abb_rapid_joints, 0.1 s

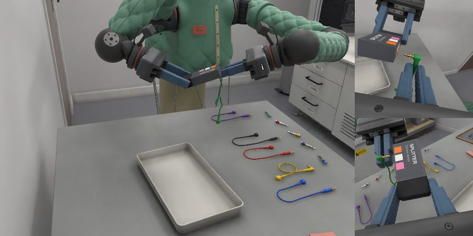R joints 133 -7 135 106 -81 -99 40, 791 -396 225, 48 78 -39, 85 -52 0, 46. L joints 84 8 -74 70 140 -70 113, 793 -291 230, -50 -79 -37, -85 53 1, 6. Torso joints 531. Camera 1529 -729 526, -82 34 -46, 39 92 0
T_ROB_R: MoveAbsJ [132.9,-7.2,135.1,105.9,-81.1,-98.6,40.4], vmax, fine, tool0;
T_ROB_R: g_MoveTo 46.1;
T_ROB_L: MoveAbsJ [84.1,7.8,-73.6,70.2,139.5,-69.7,113.3], vmax, fine, tool0;
T_ROB_L: g_MoveTo 6.5;
Set_torso [531.1];

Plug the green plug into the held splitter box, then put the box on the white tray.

T_ROB_R: g_MoveTo 36.4;
T_ROB_L: MoveAbsJ [84.0,7.7,-73.4,70.0,139.5,-69.3,113.3], vmax, fine, tool0;
T_ROB_L: g_MoveTo 0.0;
